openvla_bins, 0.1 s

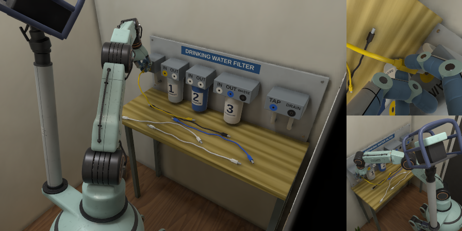R -157 -240 1411, 16 66 74, 54 -68 49, 19, tips 0 29 101, 12 3 143, -11 2 143. Base. Camera 821, -1 -81 -58

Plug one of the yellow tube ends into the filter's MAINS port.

130 127 130 128 128 128 7 128 128 128 128 128 128 128 128 128 128 128 128
